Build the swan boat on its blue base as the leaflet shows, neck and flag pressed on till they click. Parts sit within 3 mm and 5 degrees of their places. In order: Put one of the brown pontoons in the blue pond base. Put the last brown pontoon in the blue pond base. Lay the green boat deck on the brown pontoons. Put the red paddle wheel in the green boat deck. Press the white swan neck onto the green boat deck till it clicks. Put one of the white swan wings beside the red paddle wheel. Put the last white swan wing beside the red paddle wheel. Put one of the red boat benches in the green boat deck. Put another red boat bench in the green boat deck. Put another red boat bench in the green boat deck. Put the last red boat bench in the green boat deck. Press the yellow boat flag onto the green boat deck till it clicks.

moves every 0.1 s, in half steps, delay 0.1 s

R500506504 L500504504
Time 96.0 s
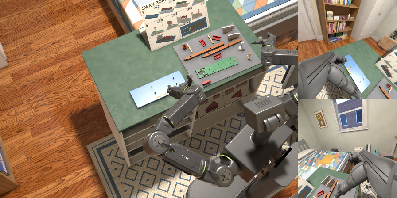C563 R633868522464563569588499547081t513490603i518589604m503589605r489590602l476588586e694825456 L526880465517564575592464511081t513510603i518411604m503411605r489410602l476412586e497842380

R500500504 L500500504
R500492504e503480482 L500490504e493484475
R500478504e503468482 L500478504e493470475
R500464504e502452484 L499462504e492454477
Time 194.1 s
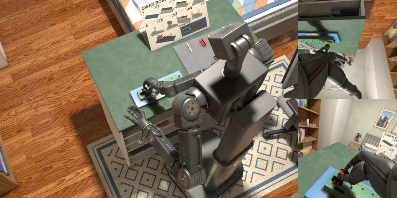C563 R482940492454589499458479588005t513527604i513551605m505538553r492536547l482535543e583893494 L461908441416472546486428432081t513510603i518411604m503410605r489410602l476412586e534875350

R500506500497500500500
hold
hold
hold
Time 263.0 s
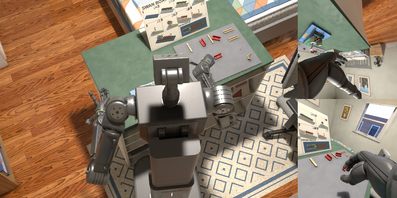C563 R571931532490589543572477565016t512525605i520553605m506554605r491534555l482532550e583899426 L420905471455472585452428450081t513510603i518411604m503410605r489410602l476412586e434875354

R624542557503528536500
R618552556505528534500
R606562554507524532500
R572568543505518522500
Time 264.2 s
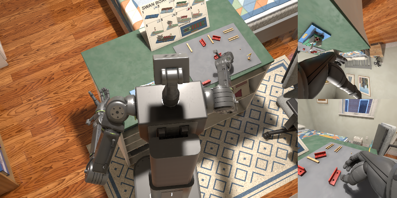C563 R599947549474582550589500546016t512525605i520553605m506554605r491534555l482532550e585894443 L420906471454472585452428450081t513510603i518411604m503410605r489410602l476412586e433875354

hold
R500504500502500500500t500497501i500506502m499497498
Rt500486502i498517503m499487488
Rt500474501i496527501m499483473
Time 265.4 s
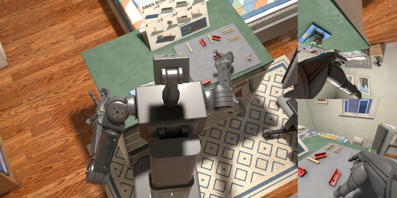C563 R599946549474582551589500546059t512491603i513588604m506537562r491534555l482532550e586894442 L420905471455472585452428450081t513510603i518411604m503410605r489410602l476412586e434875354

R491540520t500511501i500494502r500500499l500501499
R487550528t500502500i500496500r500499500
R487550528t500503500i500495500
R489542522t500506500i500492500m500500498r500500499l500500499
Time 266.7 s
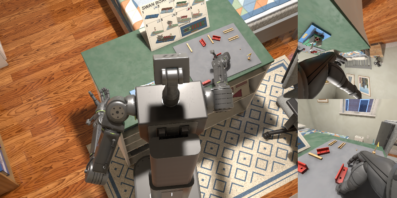C563 R596956554474582551589500546044t512500605i512578606m505536563r492534556l482533550e580890453 L420906471454472585452428450081t513510603i518411604m503410605r489410602l476412586e433874354

R496516508
R496516510
hold
hold
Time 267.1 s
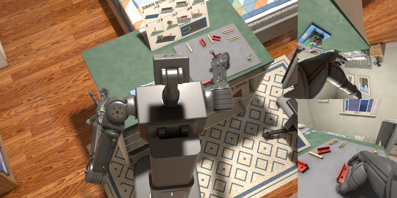C563 R596958555474582551589500546044t512500605i512578606m505536563r492534556l482533550e578889456 L420906471455472585452428450081t513510603i518411604m503410605r489410602l476412586e433874354

hold
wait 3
R498504500
hold
hold
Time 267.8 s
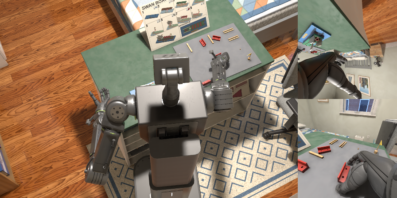C563 R596958556474582551589500546044t512500605i512578606m505536563r492534556l482533550e578888457 L420906471455472585452428450081t513510603i518411604m503410605r489410602l476412586e433874354

hold
Rt500502500i500499500
Rt500504500i500497500
Rt500504500
Rt500504500i500497500
Rt500504500i500497500
Ri500497500
Rt500503500i500497500
Rt500503500i500497500
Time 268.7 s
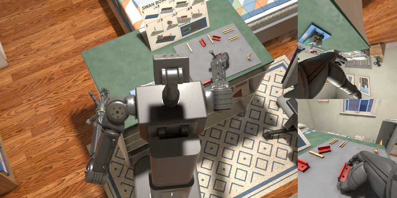C563 R595958556474582551589500546035t513507605i512572606m505536563r492534556l482533550e578888457 L420906471455472585452428450081t513510603i518411604m503410605r489410602l476412586e433874354

Rt500503500i500496500
Rt500504500
Rt500504500i500496500
Rt500503500i500497500
Rt500507499i501493499m500500498r500500498l501500498
Rt500512499i501488499m500500497
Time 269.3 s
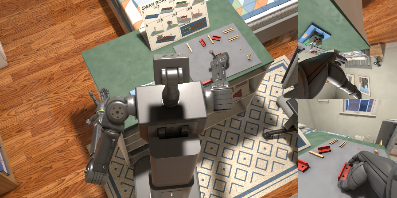C563 R595958556474582551589500546031t513509605i512569606m505536563r492534556l482533550e578888457 L420906471455472585452428450081t513510603i518411604m503410605r489410602l476412586e433874354

Rr500500497
Rt501513499i501487499m500500497l501500498
Ri501487498r500500498
R500490500m500500497r500500498l500500498
R500468500
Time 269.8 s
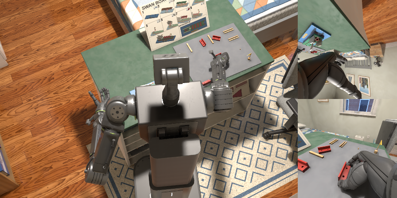C563 R595958556474582551589500546029t513510605i513568605m505537558r492534552l483533547e578888457 L420906471455472585452428450081t513510603i518411604m503410605r489410602l476412586e433874354

R488442494502492500500t501514498m501500497r500500498l500500498e530524447
R467422479502482500500e543528426
R437424464502468500500m500500498r500500498l500501498e549528414
R410442449500458500500e547522416
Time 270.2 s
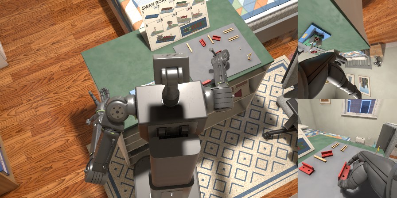C563 R593949554472582550587500550029t513510604i512568605m506537555r492533550l482533545e581892450 L420906472455472585452428450081t513510603i518411604m503410605r489410602l476412586e433874354

R396464440500452500500m500501498r500501498l500501498e545516426
R390478438500448500500
R390484438500448502500
R390494438500446502500
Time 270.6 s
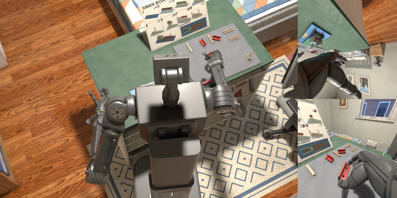C563 R576941545461582541571499570030t513510604i512568605m506537553r492534548l482535543e588895438 L420905471455472585452428450081t513510603i518411604m503410605r489410602l476412586e434875354

R390494438500448502500t500513499r500501499
R392496438500446502500
R390496438500448502500
R392498438500448502500e538482497
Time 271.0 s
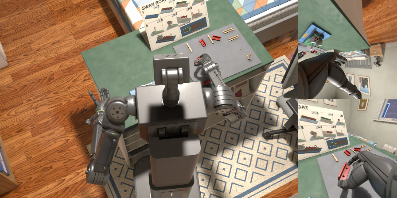C563 R558938535451582528548499588030t512510605i512568605m506538553r492535547l482535543e593894431 L420905471455472585452428450081t513510603i518411604m503410605r489410602l476412586e434875354

R392500438500448502500e532482507
R392502438500448502500
R392504440500446502500
R392506440498448500500
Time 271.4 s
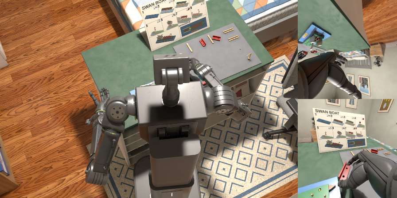C563 R540937524444582513522499598030t512510605i512568605m506538553r492535547l482535543e598892431 L420905471455472585452428450081t513510603i518411604m503410605r489410602l476412586e434874354

R390508440498448500500
R390508440500448500500
R390508440500448502500
R392508440500448502500
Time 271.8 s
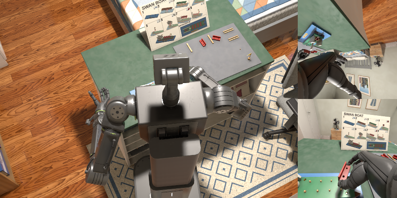C563 R522936513444582496493500600030t512510605i512568605m506538553r492535547l482535543e598891435 L420905471455472585452428450081t513510603i518411604m503410605r489410602l476412586e434874354

R394518442500448502500
R396534444500450500500
R416552455500460500500
R447562472
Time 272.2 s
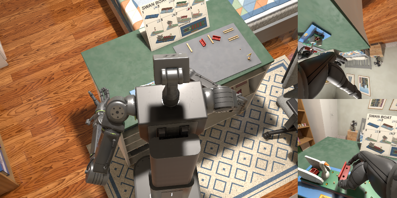C563 R505938503447582480465500594030t512510605i512568605m506538553r492535547l482535543e595890442 L420905471454472585452428450081t513510603i518411604m503410605r489410602l476412586e434874354

R478556489500488500500
R494540498
hold
hold
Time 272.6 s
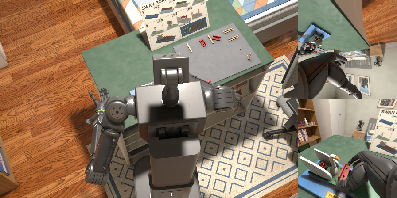C563 R500945501448582476458500591030t512510605i512568605m506538553r492535547l482535543e590891446 L420905471454472585452428450081t513510603i518411604m503410605r489410602l476412586e434874354

R502510498
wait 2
R500512500500502502500t502513498r499501500
hold
R498514500
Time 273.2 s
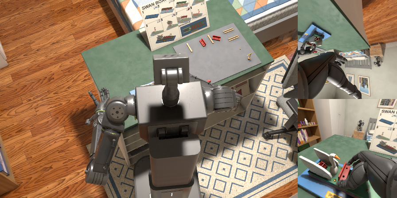C563 R500945501448582476458500591030t513510605i512568605m506538553r491535547l482535543e590891446 L420905471455472585452428450081t513510603i518411604m503410605r489410602l476412586e434874354

hold
hold
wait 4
R502514498
R502516498
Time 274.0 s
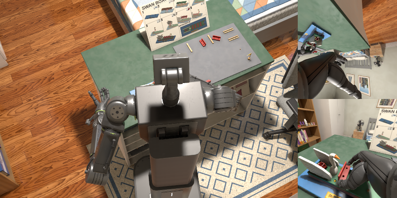C563 R500946501448582476458500591030t513510604i512568605m506538553r491536547l482535543e589891446 L420905471455472585452428450081t513510603i518411604m503410605r489410602l476412586e434874354

hold
Rt499513499
hold
hold
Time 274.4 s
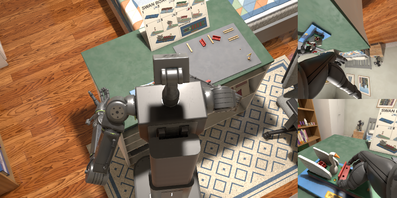C563 R500947501448582476458500591030t513510604i512568605m506538553r491536547l482535543e589891446 L420905471455472585452428450081t513510603i518411604m503410605r489410602l476412586e434874354

hold
hold
R500510500502498500500
R500512500
R500514500t502514498
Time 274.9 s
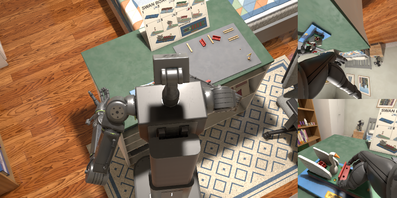C563 R500947501448582476458500591030t512510605i512568605m506538553r491536547l482535543e589891446 L420905471455472585452428450081t513510603i518411604m503410605r489410602l476412586e434874354

R500516498
R500516498
R502518498
R502520498
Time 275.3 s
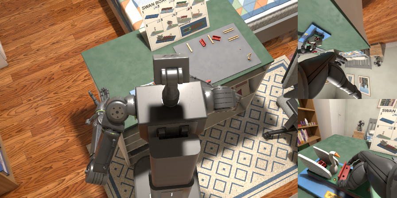C563 R500948501448582476458499591030t513510604i512568605m506538553r491536547l482535543e589891446 L420905471455472585452428450081t513510603i518411604m503410605r489410602l476412586e434874354

R502522500
R500520498
R500516498
hold
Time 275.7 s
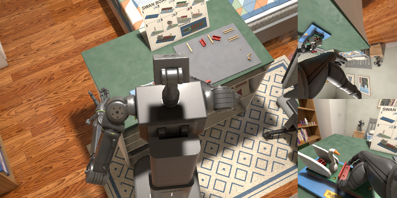C563 R500949501448582477458499591030t513510604i512568605m506538553r491536547l482535543e588891447 L420905471455472585452428450081t513510603i518411604m503410605r489410602l476412586e434874354

hold
Rt500508499i501492499
R502510500t500501500i500499500
Rt500499500i500501500
R504506500t500498500i500501500
R510496502t500498500i500502500
R518480507t500498500i500502500
